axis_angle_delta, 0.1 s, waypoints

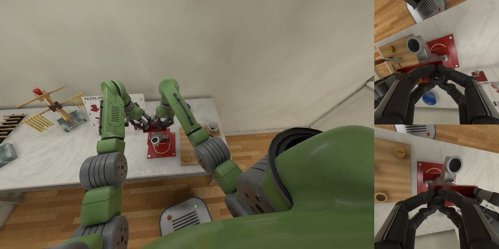R 543 -41 278, 7 23 -97, 13 96 24, 4, tips 19 -10 145, 18 10 145, -18 11 146, -18 -8 144. L 569 57 278, -7 -23 -97, 54 81 -23, 2, tips 19 8 143, 18 -10 144, -18 -10 145, -18 12 145. Base. Camera 104 -25 847, 56 -20 -81, -34 -94 0

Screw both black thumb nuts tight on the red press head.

right position: 0.0 0.0 0.0; rotation: 0.08 0.25 -0.97 28.9; gripper: 0.0; thumb: -0.1 0.7 -0.3; index: 0.0 -1.1 -0.5; middle: 0.0 -1.5 -0.7; ring: 0.0 0.9 -0.3
left position: 0.1 -0.1 0.1; rotation: -0.07 -0.25 -0.97 29.0; gripper: 0.0; thumb: -0.1 -0.3 -0.1; index: 0.0 1.1 -0.5; middle: 0.0 0.9 -0.5; ring: 0.0 -1.3 -0.6
base: 0.1 0.0 0.0
